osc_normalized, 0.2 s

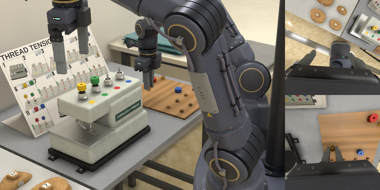R 443 -428 72, 0 0 -100, -33 -94 0, 16. L 424 222 430, 0 0 -100, 0 -100 0, 110. Base. Camera -12 1118 808, 27 -86 -43, -96 -28 -3

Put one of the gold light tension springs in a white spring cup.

[0.029, 0.166, 0.235, 0.000, 0.000, 0.000, 0.84, 0.000, 0.000, 0.000, 0.000, 0.000, 0.000, -1.00, 0.000, 0.000, 0.000]
